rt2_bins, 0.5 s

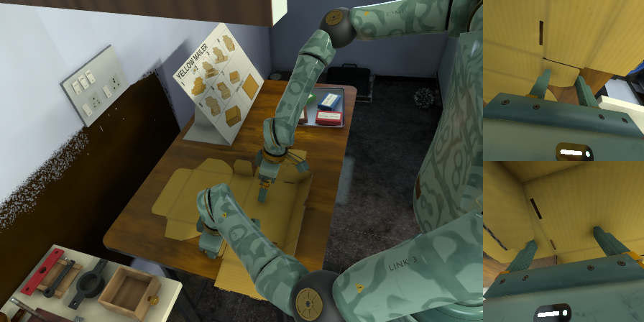R 518 -60 16, 22 0 -98, -2 100 0, 110. L 589 172 17, 25 -7 -97, -2 100 -8, 49. Base. Camera 296 527 730, 32 -64 -70, -93 -33 -13

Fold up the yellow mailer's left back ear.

0 128 128 128 128 128 128 0 128 125 142 127 128 128 144 128 128 128
